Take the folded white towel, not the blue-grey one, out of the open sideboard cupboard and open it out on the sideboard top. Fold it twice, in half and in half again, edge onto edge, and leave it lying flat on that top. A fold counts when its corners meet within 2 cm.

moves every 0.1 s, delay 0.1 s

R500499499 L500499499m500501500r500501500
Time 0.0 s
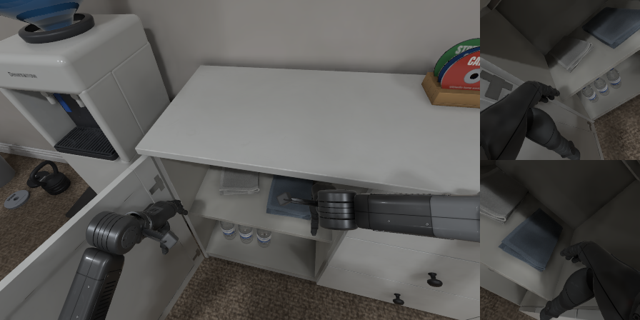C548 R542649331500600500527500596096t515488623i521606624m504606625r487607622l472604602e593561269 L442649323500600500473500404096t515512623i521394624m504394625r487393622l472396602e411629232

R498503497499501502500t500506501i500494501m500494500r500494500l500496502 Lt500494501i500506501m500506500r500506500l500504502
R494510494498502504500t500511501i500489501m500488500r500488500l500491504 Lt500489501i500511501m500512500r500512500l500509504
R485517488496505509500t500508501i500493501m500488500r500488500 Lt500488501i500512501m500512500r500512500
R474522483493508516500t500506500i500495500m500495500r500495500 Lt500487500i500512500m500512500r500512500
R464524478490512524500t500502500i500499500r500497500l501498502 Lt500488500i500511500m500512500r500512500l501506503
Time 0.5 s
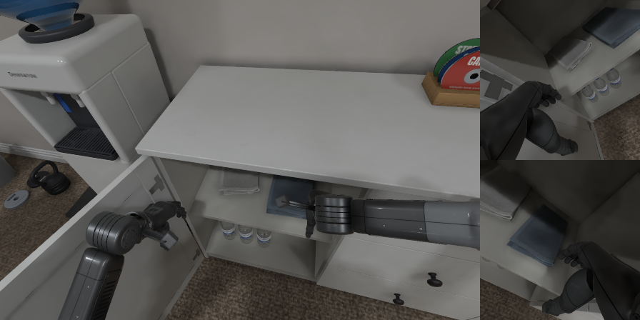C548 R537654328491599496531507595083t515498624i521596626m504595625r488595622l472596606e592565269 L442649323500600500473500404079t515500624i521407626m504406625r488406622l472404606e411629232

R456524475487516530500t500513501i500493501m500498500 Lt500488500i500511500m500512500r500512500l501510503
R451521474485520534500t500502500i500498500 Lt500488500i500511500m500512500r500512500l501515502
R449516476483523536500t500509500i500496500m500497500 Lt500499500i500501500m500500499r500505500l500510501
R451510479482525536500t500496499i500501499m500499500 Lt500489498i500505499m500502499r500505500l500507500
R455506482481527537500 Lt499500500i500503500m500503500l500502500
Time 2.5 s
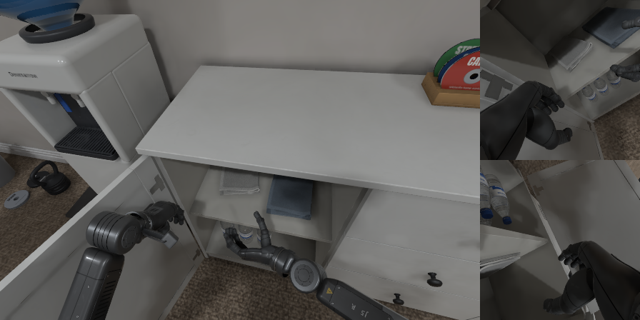C548 R492656329466491594421556477075t515502624i521592625m504592625r488593622l473594607e579620238 L443649324500600500473500404040t515480624i521426626m504425625r488425622l473423609e411629232

R504495514477523528500
R506495514477523527500
R506496513478522528500
R505496512479523528500
R505497511479523528500
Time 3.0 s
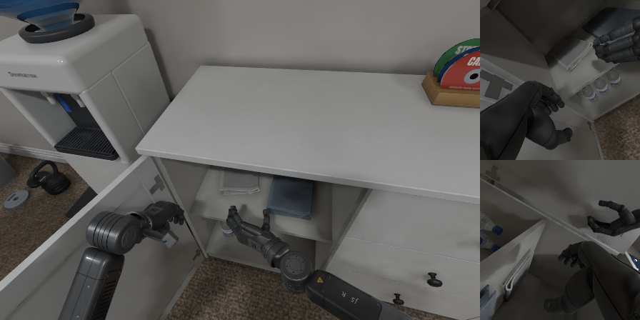C548 R496656337506527596400500506075t515502624i521592625m504592625r488593622l473594607e575619241 L443649323500600500473500404040t515480624i521426626m504425625r488425622l473423609e411629232

R505495510479523528500
R506497508480523528500
R505496507481523527500
R504496506481523527500
R503494504482523526500
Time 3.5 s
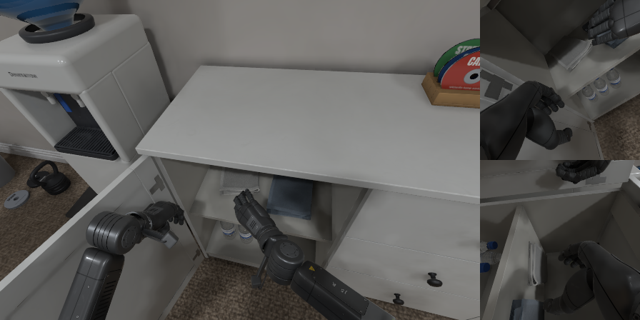C548 R499657341518562576418466547075t515502624i521592625m504592625r488593622l473594607e567623240 L443649323500600500473500404040t515480624i521426626m504425625r488425622l473423609e411629232

R502494502482523526500
R500494500483522525500
R499493499484521524500e480503498
R498492498485519522500e485500503
R497490498486517520500e493495510
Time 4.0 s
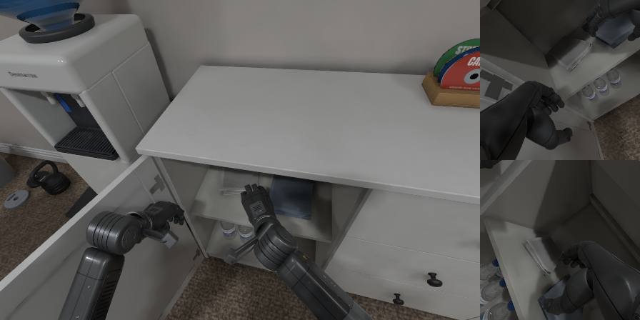C548 R499655341505589544468459586075t515502624i521592625m504592625r488593622l473594607e557625238 L443649324500600500473500404040t515480624i521426626m504425625r488425622l473423609e412629232

R495489497487515518500e498492514
R494488497488514515500e502490517
R494489496489512513500e502490516
R495490495491510510500e502491514
R497492496494507506500e501493509
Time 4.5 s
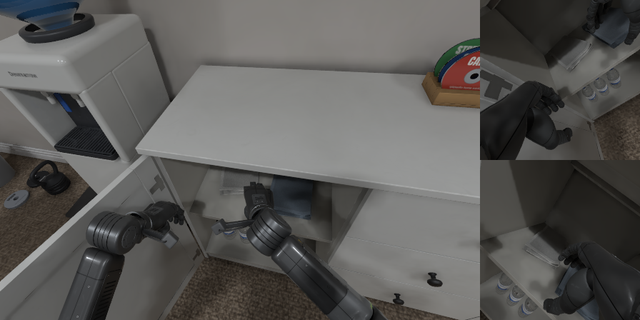C548 R496651339487596525501475597075t515502624i521592625m504592625r488593622l473594607e556622244 L443649323500600500473500404040t515480624i521426626m504425625r488425622l473423609e412629232

R498496497497503503500
hold
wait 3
R501498499 L501498499
L501497499
R502498499 L501497499
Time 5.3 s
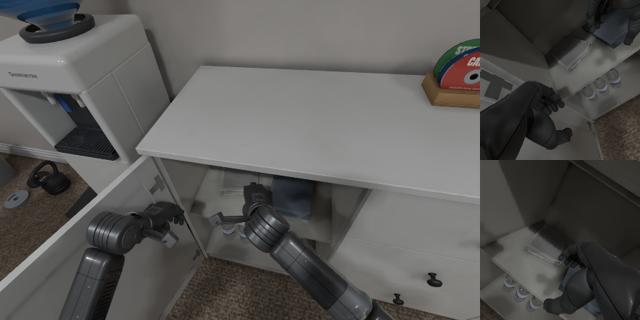C548 R495650338484596522506479598075t515502624i521592625m504592625r488593622l473594607e556620247 L443649323500600500473500404040t515480624i521426626m504425625r488425622l473423609e412629232

R501498499
hold
hold
R500500499 L500500499
R500506499499500500500e490513494 L500506499e494504501
R500516499e482530489 L500515498499500500500e489512503
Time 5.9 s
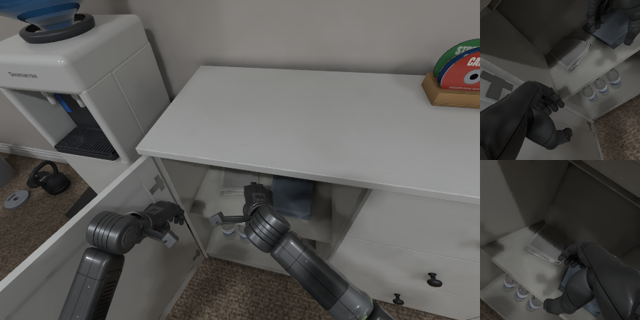C548 R495649338484596522506479598075t515502624i521592625m504592625r488593622l473594607e556620246 L443649323500600500473500404040t515480624i521426626m504425625r488425622l473423609e412629232

R500527498499500500500e478542486 L500525498e486519504
R501530499e478544486 L501529499499500500500e487522503
R500528499500500500500e479541489 L501528499e488522503
R500523499e482537493 L500523499e490522503
R500520499e484535495 L500519500e491522504
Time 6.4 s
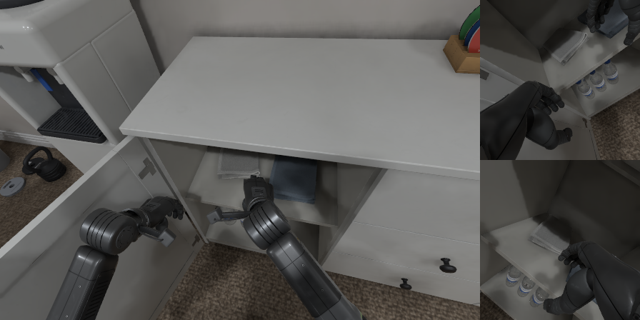C552 R492648328483597520505481598075t515502624i521592625m504592625r488593622l473594607e544624231 L440647313500600498474498404040t515480624i521426626m504425625r488425622l473423609e403623223

R501518499e484534495 L500518500e490522506
R501516500e481534495 L501517500e488521506
R501511501501500500500e479532496 L501512500501500500500e487520508
R500502501502500500500e478524497 L501502501502500500500e487514509
R500495501e484510497 Le491505506
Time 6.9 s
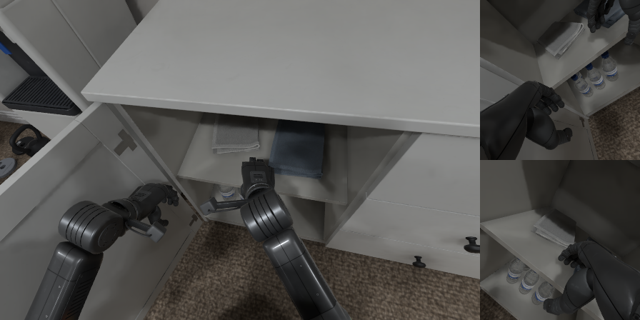C557 R488639317483597520504481598075t515502624i521592625m504592625r488593622l473594607e532624219 L436639302500600498475498403040t515480624i521426626m504425625r488425622l473423609e395616215

hold
L500498499
hold
hold
R498499511499500500500e504496516
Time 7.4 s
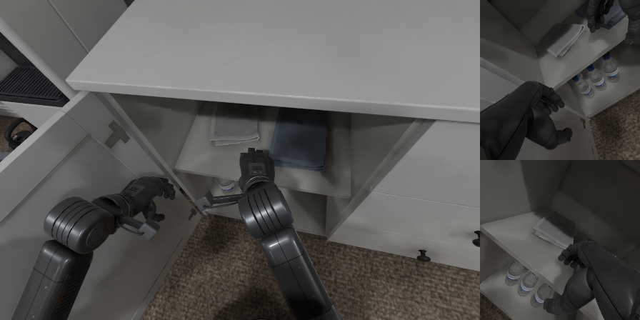C559 R487633315483596521504479598075t515502624i521592625m504592625r488593622l473594607e527620215 L435632299500600500475500403040t515480624i521426626m504425625r488425622l473423609e392611213

R495497524498500499500e509490534
R493495540496500499500e513480553
R491495550495500499500e515469564
R491494554496500499500e514460566
R491497553496500500500e510454560
